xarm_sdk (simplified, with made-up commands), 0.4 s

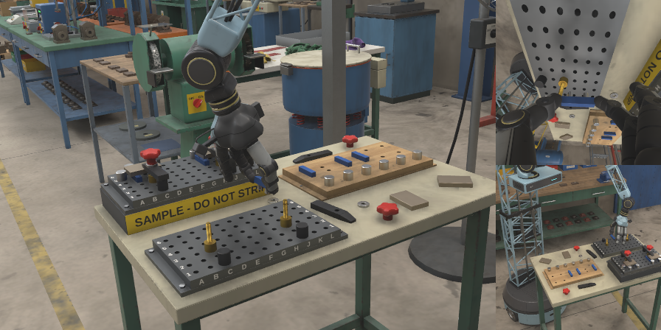R 661 314 126, -15 -32 -94, 93 -35 -2, 55, tips 0 -41 176, 30 95 176, 0 37 178, -30 98 175. Camera -29 1169 570, 60 -72 -35, -78 -63 -6
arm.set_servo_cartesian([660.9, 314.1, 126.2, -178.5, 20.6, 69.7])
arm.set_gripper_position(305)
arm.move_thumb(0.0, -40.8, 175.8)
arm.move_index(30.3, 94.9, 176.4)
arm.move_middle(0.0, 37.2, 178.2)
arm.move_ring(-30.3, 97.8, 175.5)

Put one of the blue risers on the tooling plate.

arm.set_servo_cartesian([663.5, 320.9, 72.1, -179.7, 31.5, 68.9])
arm.set_gripper_position(221)
arm.move_thumb(0.0, -30.7, 173.9)
arm.move_index(30.3, 94.6, 176.6)
arm.move_middle(0.0, 22.9, 175.1)
arm.move_ring(-30.3, 97.4, 175.6)
